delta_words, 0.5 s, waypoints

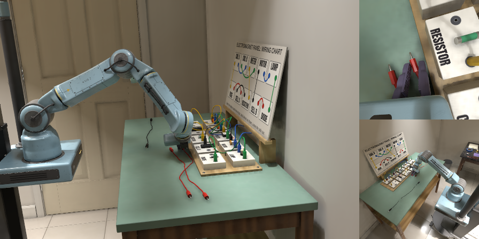R -7 488 1441, 3 72 69, 100 -7 3, 17. Base. Camera 1304, -1 25 97, 100 6 0

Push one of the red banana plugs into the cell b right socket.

R right 1 down 3 tipleft 5 close 1 B500500500
